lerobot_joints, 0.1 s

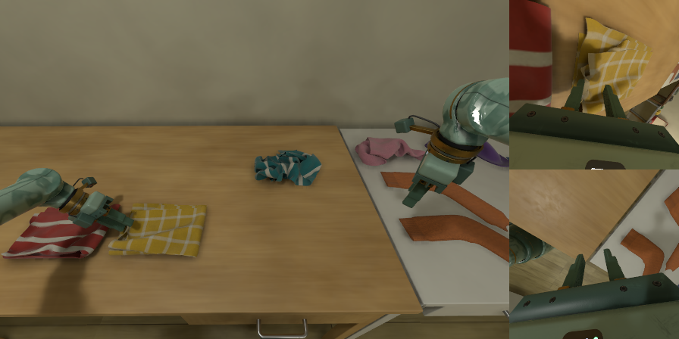R joints 79 65 -71 110 124 -118 33, 437 -341 1031, 0 0 -100, 76 -65 0, 36. L joints 57 54 -72 56 143 -83 9, 482 381 837, 0 -59 -80, 0 -80 59, 35. Torso joints 369. Base. Head 0 45. Camera 137 0 1408, 71 0 -71, 0 -100 0
{"right_j1.pos": 78.8, "right_j2.pos": 65.4, "right_j3.pos": -71.0, "right_j4.pos": 109.6, "right_j5.pos": 124.1, "right_j6.pos": -117.8, "right_j7.pos": 32.9, "right_grip.pos": 32, "left_j1.pos": 56.7, "left_j2.pos": 54.2, "left_j3.pos": -72.4, "left_j4.pos": 56.1, "left_j5.pos": 142.7, "left_j6.pos": -83.1, "left_j7.pos": 9.4, "left_grip.pos": 32, "t1.pos": 369.1, "forward.pos": 0.0, "left.pos": 0.0, "turn_left.pos": 0.0, "pan.pos": 0.0, "tilt.pos": 44.9}

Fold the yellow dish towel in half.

{"right_j1.pos": 78.7, "right_j2.pos": 65.5, "right_j3.pos": -71.0, "right_j4.pos": 109.6, "right_j5.pos": 124.1, "right_j6.pos": -117.7, "right_j7.pos": 32.8, "right_grip.pos": 32, "left_j1.pos": 58.1, "left_j2.pos": 55.4, "left_j3.pos": -74.7, "left_j4.pos": 61.4, "left_j5.pos": 135.7, "left_j6.pos": -78.9, "left_j7.pos": 13.9, "left_grip.pos": 32, "t1.pos": 369.1, "forward.pos": 0.0, "left.pos": -0.1, "turn_left.pos": 0.0, "pan.pos": -0.1, "tilt.pos": 45.0}
